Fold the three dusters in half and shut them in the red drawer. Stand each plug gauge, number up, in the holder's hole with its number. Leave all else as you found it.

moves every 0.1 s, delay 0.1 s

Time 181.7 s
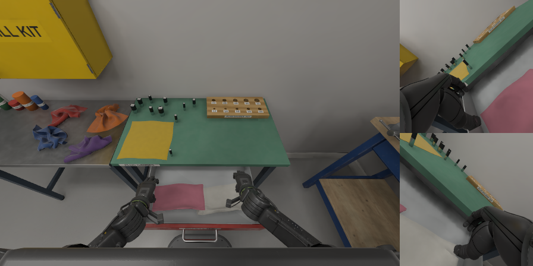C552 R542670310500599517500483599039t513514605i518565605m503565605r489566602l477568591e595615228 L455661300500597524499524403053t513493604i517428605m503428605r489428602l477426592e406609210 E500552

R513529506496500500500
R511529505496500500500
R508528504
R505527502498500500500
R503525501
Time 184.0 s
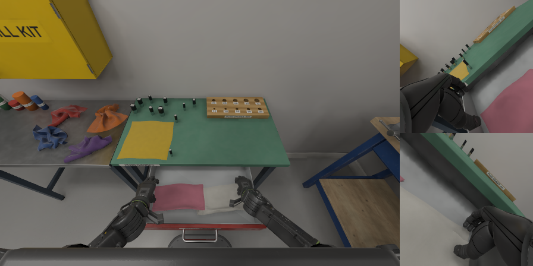C552 R549692313500599511500489599039t513514605i518565605m503565605r489566602l477568591e591618232 L455661300500597524499524403053t513493604i517428605m503428605r489428602l477426592e406609210 E500552

hold
R499499499
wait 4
R500500501
R499500503
R498500505
R497500506
R497499507
R497499507
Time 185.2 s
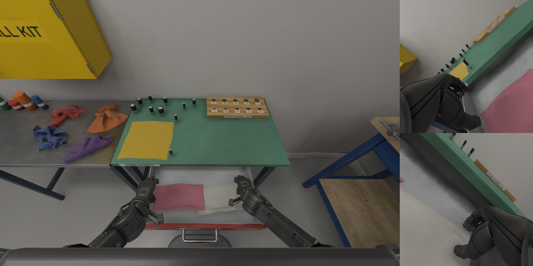C552 R548692314500599511500489599039t513514605i518565605m503565605r489566602l477568591e590619233 L455661300500597524499524403053t513493604i517428605m503428605r489428602l477426592e406609210 E500552

R497499507
R497500507
R497500507
R496500507
R496499506
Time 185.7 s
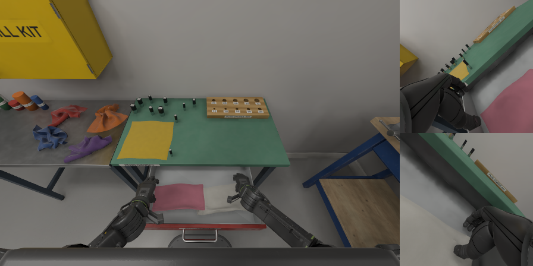C552 R547692317500599511500489599039t513514605i518565605m503565605r489566602l477568591e589619235 L455661300500597524499524403053t513493604i517428605m503428605r489428602l477426592e406609210 E500552

R497500505
hold
hold
hold
R500499500
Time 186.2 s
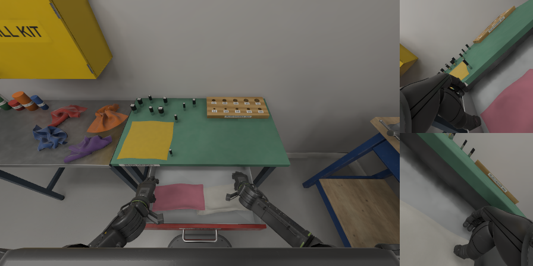C552 R546692319500599511500489599039t513514605i518565605m503565605r489566602l477568591e588620236 L455661300500597524499524403053t513493604i517428605m503428605r489428602l477426592e406609210 E500552

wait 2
R501499496
R503499492
R504499488e507496493
R505499485e508496491 L500500499
R505500484e508496490
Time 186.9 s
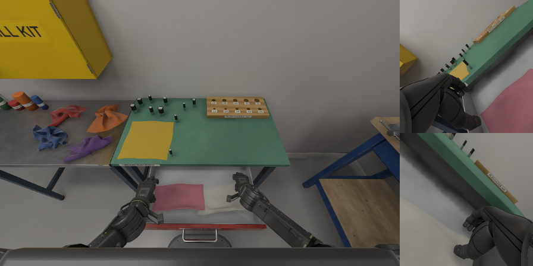C552 R547692317500599511500489599039t513514605i518565605m503565605r489566602l477568591e589619235 L455661300500597524499524403053t513493604i517428605m503428605r489428602l477426592e406609210 E500552

R506500484
R505502487
R504503490
R502503494
hold
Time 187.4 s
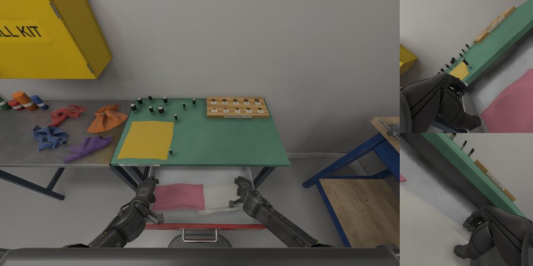C552 R548692312500599511500489599039t513514605i518565605m503565605r489566602l477568591e591618232 L455661300500597524499524403053t513493604i517428605m503428605r489428602l477426592e406609210 E500552

hold
hold
R500500499
hold
hold
R500501500
hold
R500501500
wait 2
R499501501
R499501502t500499500
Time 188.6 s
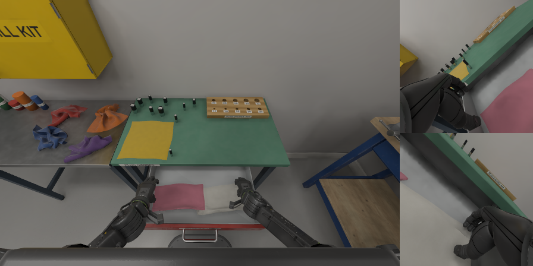C552 R549693312500599510500490599039t513514604i518565605m503565605r489566602l477568591e591618231 L455661300500597524499524403053t513493604i517428605m503428605r489428602l477426592e406609210 E500552

R498501504
R498501505
R498501506
R498501506
R498501507t501501500
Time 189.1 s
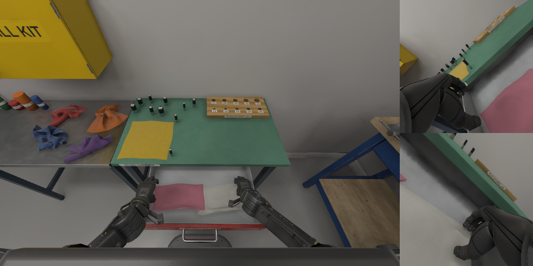C552 R548693313500599510500490599041t512512604i518565605m503565605r489566602l477568591e590618232 L455661300500597524499524403053t513493604i517428605m503428605r489428602l477426592e406609210 E500552

R498501507
R497500507
R497500507
R497500507t501501500
R498500507t501502500
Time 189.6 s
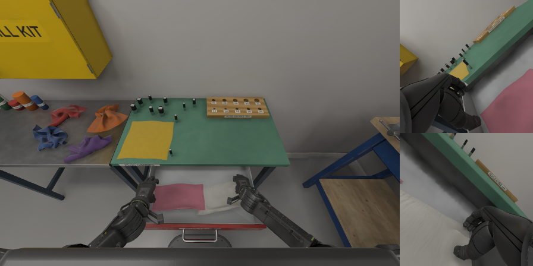C552 R547693316500599510500490599040t512512604i518565605m503565605r489566602l477568591e589619234 L455661300500597524499524403053t513493604i517428605m503428605r489428602l477426592e406609210 E500552

R498500506
R498500505
hold
hold
hold
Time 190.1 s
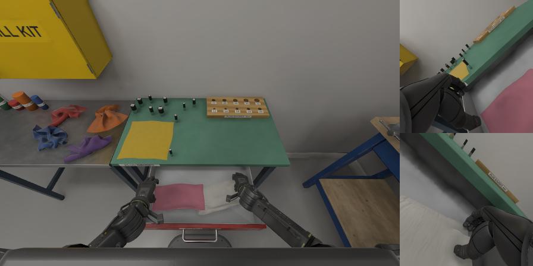C552 R546693318500599510500490599039t513514604i518565605m503565605r489566602l477568591e588620236 L455661300500597524499524403053t513493604i517428605m503428605r489428602l477426592e406609210 E500552

hold
R500500501498500500500
R500499501496500500500t500500501
R499499503494500500500
R499498503493500500500
R498499503492500500500
R497500502492500500500t500500499
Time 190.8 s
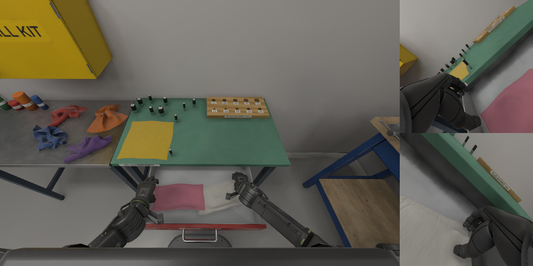C552 R546693319500600506500494600039t513514605i518565605m503565605r489566602l477568591e589619239 L455661300500597524499524403053t513493604i517428605m503428605r489428602l477426592e406609210 E500552

R497501502492500500500
R497502502493500500500
Rt500499500
R499501500
hold
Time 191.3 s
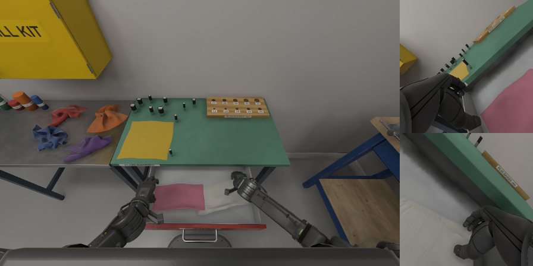C552 R545693319500600496501504600039t513514604i518565605m503565605r489566602l477568591e588619243 L455661300500597524499524403053t513493604i517428605m503428605r489428602l477426592e406609210 E500552

hold
hold
R500500500t500502500i500499500r500496500l500495500
R500500501499500500500t500507499i500497500m500499500r500494500l500494500
R499500502t500504500i500496500m500496500r500497500l500497500
R499500503t500504500i500498500m500499500r500496500l500497500
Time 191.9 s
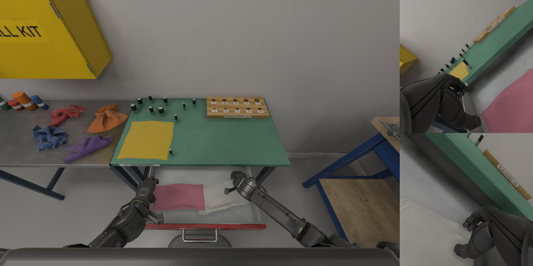C552 R545693319500600495501505600037t513515604i518565605m503565605r489563602l477564591e588619244 L455661300500597524499524403053t513493604i517428605m503428605r489428602l477426592e406609210 E500552

Rt500508499i500495500m500497500r500497500l500497500
R499499503t501515497i499492499m500496499r500496500l500496500
R498499503m500495500r500497500l500497500
R498499503499500500500t501510497i500493498m500495499r500496500l500496500
Rt500506499i500495499m500495500r500496500l500496500
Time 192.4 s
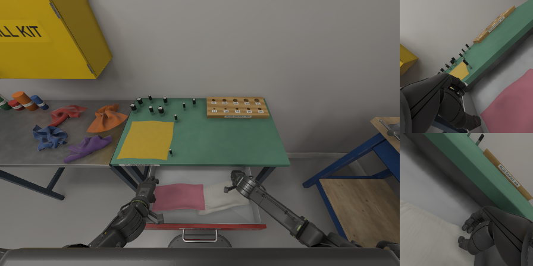C552 R544693321500600494501506600013t514531602i517555604m503558604r489557602l477559591e588619245 L455661300500597524499524403053t513493604i517428605m503428605r489428602l477426592e406609210 E500552

R499500502t500504499r500496500l500496500
Rt500503500i500497500m500497500r500497500l500497500
R500500501t499488504i500505502m500502501r500503500l500503500
Rt499487504m500502501
hold
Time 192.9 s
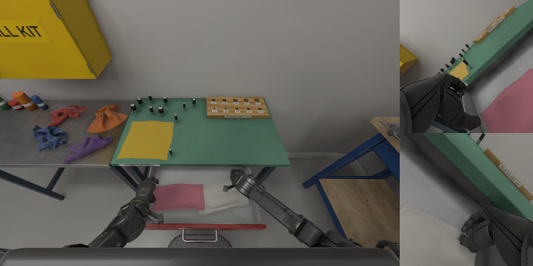C552 R544693321500600493501507600011t513530603i517553605m503555605r489554602l477556591e587619246 L455661300500597524499524403053t513493604i517428605m503428605r489428602l477426592e406609210 E500552

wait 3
Ri501502500
hold
R500497499501500500500t500497500i501505500m500503500r500502500l500503500
R500491497502500500500
R500484496504500500500r500502500
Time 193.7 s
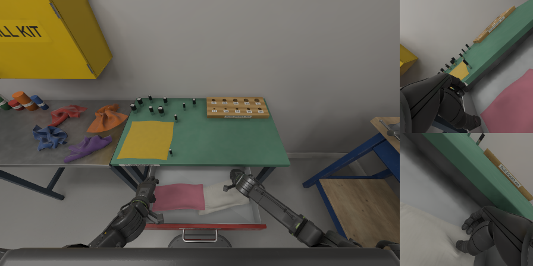C552 R544693321500600493501507600022t513522605i518557605m503556605r489557602l477559591e587619246 L455661300500597524499524403053t513493604i517428605m503428605r489428602l477426592e406609210 E500552

R499479494505500500500i499500500
R497476493506500500500t500496500i499503500m500504500r500505500l500504500
R493475493507500500500t500490500i499508500m500510500r500510500l500508500
R489474493507500500500t500487500i500512500m500513500r500512500l501510501
R486474493507500500500i500509500r500509500
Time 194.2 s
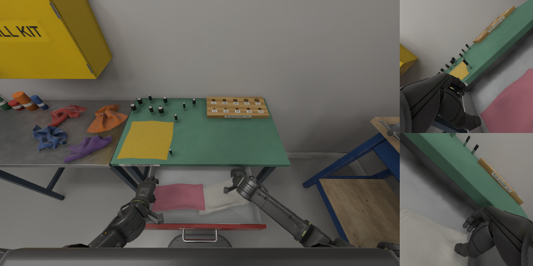C552 R543685320500600501501499600038t513514605i517565605m503565605r489566602l477567592e590619242 L455661300500597524499524403053t513493604i517428605m503428605r489428602l477426592e406609210 E500552

R483473493507500500500
R481473493507500500500l500502499
R479473493508500500500
R477473494508500500500
R475474495507500500500e489505496
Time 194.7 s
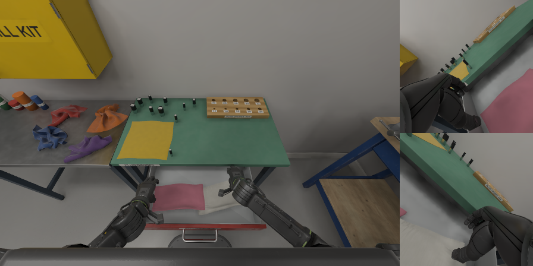C552 R536675318500600510501490600053t513506605i517572605m503572605r489572602l477573592e589619237 L455661300500597524499524403053t513493604i517428605m503428605r489428602l477426592e406609210 E500552

R473476498506500500500
R472478500505500500500
R470480501504500500500
R470481502504500500500
R471481502
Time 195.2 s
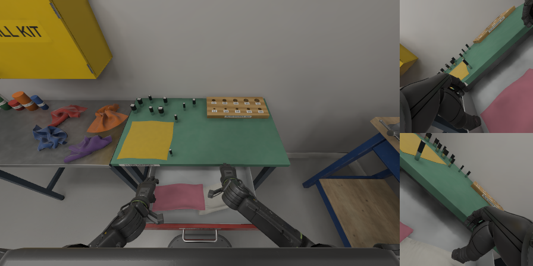C552 R527667317500599517501483599053t513506605i517572605m503572605r489572602l477574591e583622236 L455661300500597524499524403053t513493604i517428605m503428605r489428602l477426592e406609210 E500552

R471482502503500500500
R473483501503500500500
R474484502504500500500
R475485502
R477486502503500501500
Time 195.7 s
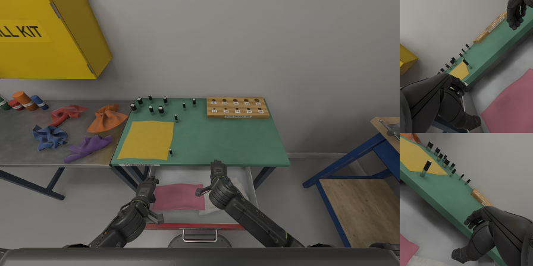C552 R515660318501598521501479598053t513506605i517572605m503572605r489572602l477574591e575625238 L455661300500597524499524403053t513493604i517428605m503428605r489428602l477426592e406609210 E500552

R479487501503500501500e485503507
R483489501
R489492500
hold
hold
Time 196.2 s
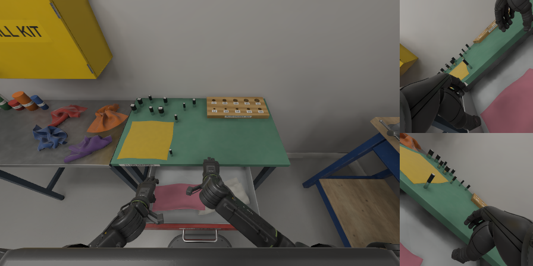C552 R509656319500597524501476597053t513506605i517572605m503572605r489572602l477574591e569626240 L455661300500597524499524403053t513493604i517428605m503428605r489428602l477426592e406609210 E500552

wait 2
R502497503 L503494503501500500500
R503494507 L506488508502500500500
R505491511 L509482512503500500500
R506489513 L511478514504500500500
R507487515e497500506 L513476516504500500500
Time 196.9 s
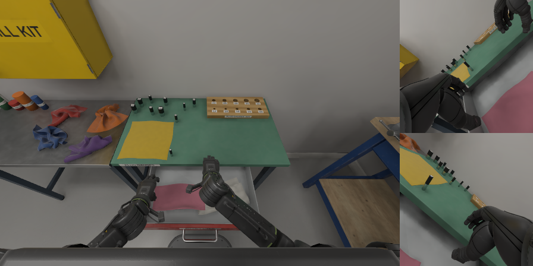C552 R509655321500597524501476597053t513506605i517572605m503572605r489572602l477574591e569626242 L456658302500597525499525403053t513493604i517428605m503428605r489428602l477426592e407610211 E500552

R507486516e492501503 L513474517505500500500
R508486516e492501504 L514473518505500500500
R508486517 L514474520505500500500
R508486518 L515476523
R508487520 L515478527
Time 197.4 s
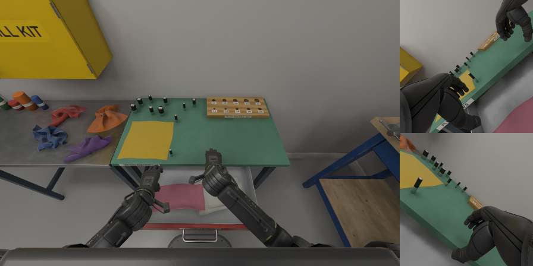C552 R511650327500597524501476597053t513506605i517572605m503572605r489572602l477574591e567626244 L461649308500595531500531405053t513493604i517428605m503428605r489428602l477426592e410614216 E500552

R507488522499500500500 L515482532500500500500
R507490524498500500500 L514486535498500500500
R507491526497500500500 L515489538496500500500e517514547
R506493527496500500500 L515491540495500500500
R506493528496500500500 L515493541495500500500
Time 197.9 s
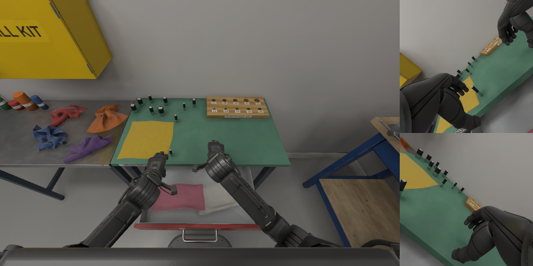C552 R514646335500597522501478597053t513506605i517572605m503572605r489572602l477574591e566625251 L466643320500595530500530405053t513493604i517428605m503428605r489428602l477426592e416620228 E500552

R506494528496500500500e501491530 L515493541494500500500
R506494527496500500500e502490530 L514494541495500500500
R506494527496500500500 L514494541495500500500
R506495527496500500500 L513495541495500500500
R505495526497500500500 L511496540494500500500
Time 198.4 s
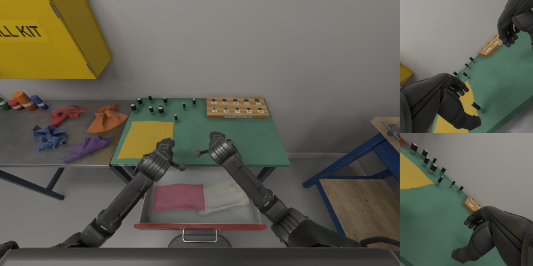C552 R516644346500599517501483599053t513506605i517572605m503572605r489572602l477574591e566622261 L471641335500597523500523403053t513493604i517428605m503428605r489428602l477426592e424623246 E500552

R505495525497500500500 L508497540494500500500
R505495524497500500500 L507498539494500500500
R505495524497500500500e501488525 L505499537494500499500
R505495523497500500500e502487525 L505500536494501499500
R505495521497500500500e503486525 L504500534495500500500
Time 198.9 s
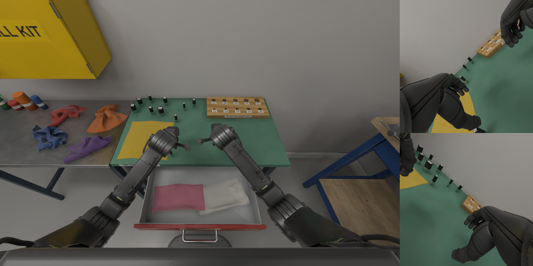C552 R518642355500599512501488599053t513506605i517572605m503572605r489572602l477574591e564619269 L474640350500599515500515401053t513493604i517428605m503428605r489428602l477426592e431621262 E500552

R505495520497500500500e503486523 L504500532495500500500
R504496518497500500500e503485522 L504500530496500500500e511486530
R504496517e503486520 L503500526496500500500e506484529
Re502489515 L502500519e502487522
hold
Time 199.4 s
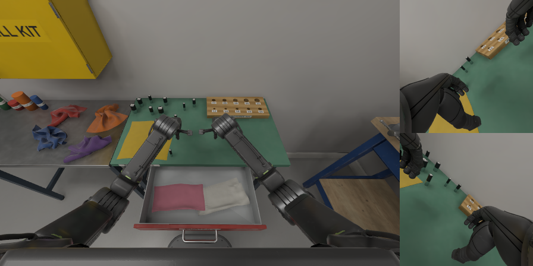C552 R519641363500600508501492600053t513506605i517572605m503572605r489572602l477574591e566614278 L476641362500600508499508400053t513493604i517428605m503428605r489428602l477426592e435616273 E500552

R500498502
hold
hold
hold
hold
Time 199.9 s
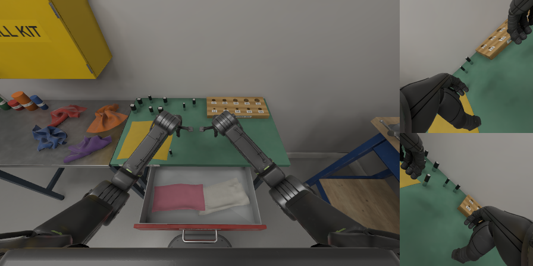C552 R519641365500600508501492600053t513506605i517572605m503572605r489572602l477574591e566612280 L476641365500600507499507400053t513493604i517428605m503428605r489428602l477426592e435614276 E500552

hold
hold
L500499498
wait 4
B500506500
B500517500
L498499499 B500530499
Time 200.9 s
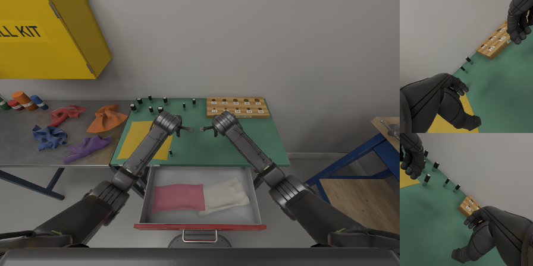C552 R519641365500600508501492600053t513506605i517572605m503572605r489572602l477574591e565612280 L476641365500600507499507400053t513493604i517428605m503428605r489428602l477426592e435614276 E500552

B500541499
R495499499 B500551499
B500559500
B501564499
B501565499
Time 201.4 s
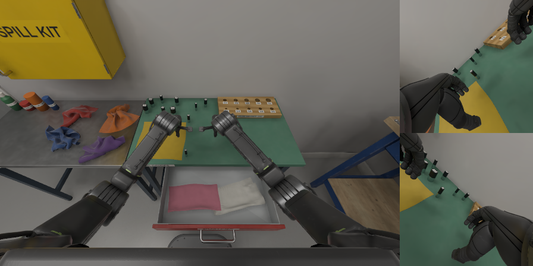C552 R516638364500600508501492600053t513506605i517572605m503572605r489572602l477574591e563609279 L473638365500600507499507400053t513493604i517428605m503428605r489428602l477426592e432611276 E500552

B500565499
B500562499
B500557499
B500549499
B500539500
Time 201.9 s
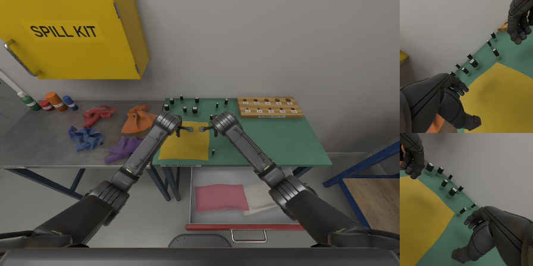C553 R516642362500600508501492600053t513506605i517572605m503572605r489572602l477574591e563613277 L473642362500600507499507400053t513493604i517428605m503428605r489428602l477426592e432615274 E500552

B500527500
B500514500
hold
hold
hold
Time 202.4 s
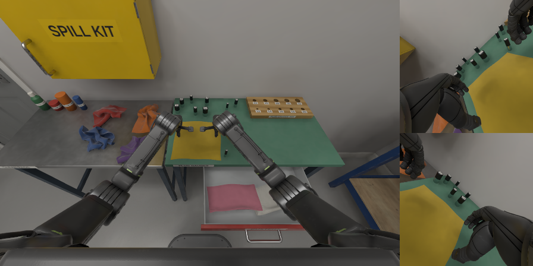C552 R519645369501600508502492600053t513506605i517572605m503572605r489572602l477574591e565617283 L475645370501600507498507400053t513493604i517428605m503428605r489428602l477426592e434619282 E500552

hold
hold
hold
hold
hold
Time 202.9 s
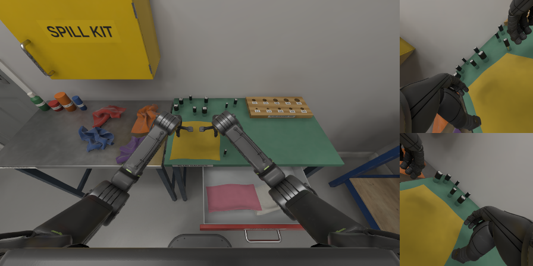C552 R518645369500600508502492600053t513506605i517572605m503572605r489572602l477574591e564617284 L474645370500600507498507400053t513493604i517428605m503428605r489428602l477426592e433619282 E500552

R500502500 L500502500
R500506501 L500506501
R499509501499500500500 L499509502499500500500
R499511502 L499511503
R499512502 L499512503
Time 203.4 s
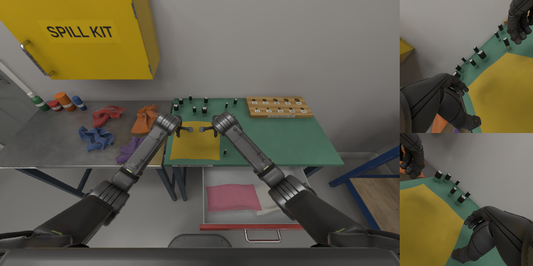C552 R517639365500600508501492600053t513506605i517572605m503572605r489572602l477574591e563610279 L474639365500600507499507400053t513493604i517428605m503428605r489428602l477426592e433611276 E500552

R499514503499500500500e500496505 L499513503
R498514503e502495507 L499514504499500500500
R499515503499500500500e502494508 L499515504e499496506
R499516503499499500500e500495506 L499515504e497494508
R499516503 L498516504499499500500e496494508
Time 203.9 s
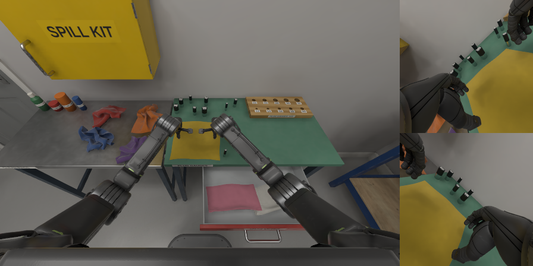C552 R517652371500600506502494600053t513506605i517572605m503572605r489572602l477574591e563616285 L474652372500600505498505400053t513493604i517428605m503428605r489428602l477426592e434618282 E500552

R498517504499499500500 L498516504
R498516504 L498516505499499500500
R498517504498500500500 L499516505499500500500
R499517503 L499516505499500500500
R499517502 L499517503
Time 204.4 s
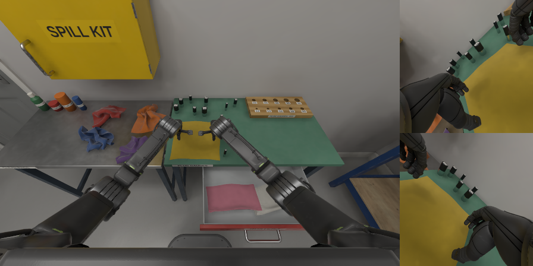C552 R516658373500600504501496600053t513506605i517572605m503572605r489572602l477574591e561615286 L473658374500600504499504400053t513493604i517428605m503428605r489428602l477426592e433617285 E500552

R499516501 L499516502
R499516501 L499516501
R500515500 L500515500
R501515499 L500514499
R500514499 L500514499
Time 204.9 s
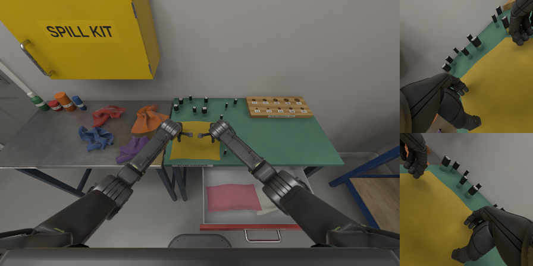C552 R516664374500600503501497600053t513506605i517572605m503572605r489572602l477574591e559615287 L473664376500600503499503400053t513493604i517428605m503428605r489428602l477426592e435617285 E500552

R500513499 L500512499
R500511499 L500511499
R500507499 L500507499
hold
hold
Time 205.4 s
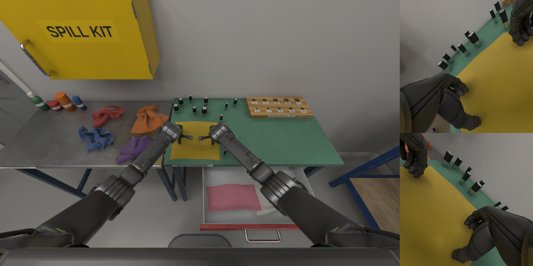C552 R516669374500600503501497600053t513506605i517572605m503572605r489572602l477574591e557616286 L473669376500600503499503400053t513493604i517428605m503428605r489428602l477426592e436617285 E500552

L500501499
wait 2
R500501500t500502500i500498500m500499500r500496500l500496500 L500501500t500497500i500501500m500501500r500504500l500505500
R500501501t501510499i500494500m500497500r500494500l500494500 L500501501t500490500i500505500m500502500r500506500l500506500
R500501502t500504500i500496500m500496500r500497500l500498500 Lt500498500i500501500m500501500r500503500l499503500
R500501503t501509500i500496500r500496500l500497500 L499501503t501489500i500504500m500502500r500503500l499502500
